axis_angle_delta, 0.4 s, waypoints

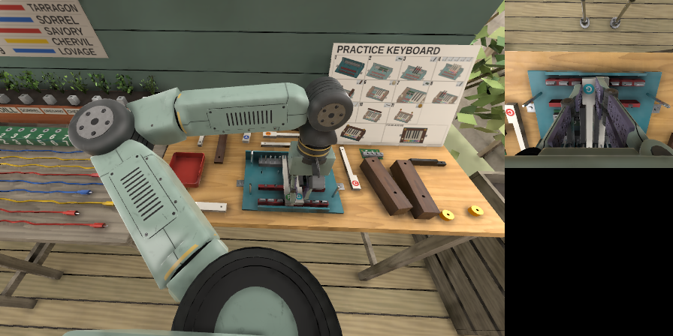R 504 -107 57, -9 0 -100, -1 100 0, 22. Base. Camera 231 3 496, 62 3 -78, 4 -100 0

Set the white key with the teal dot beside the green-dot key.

position: 0.0 0.0 0.0; gripper: 3.2
base: 0.0 0.0 0.0
